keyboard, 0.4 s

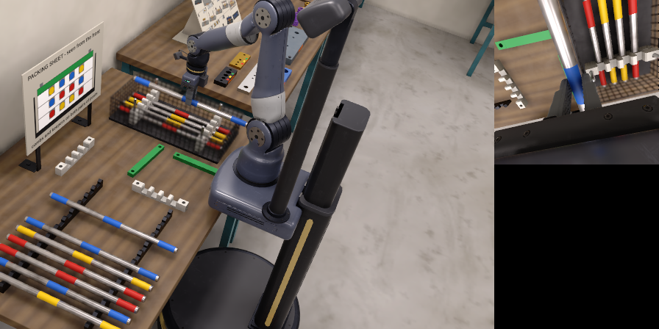R 31 1105 1607, -1 100 -1, 36 1 93, 19. Base. Camera 2137, 14 64 76, 98 -21 0

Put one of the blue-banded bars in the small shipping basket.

> d38 w61 x19
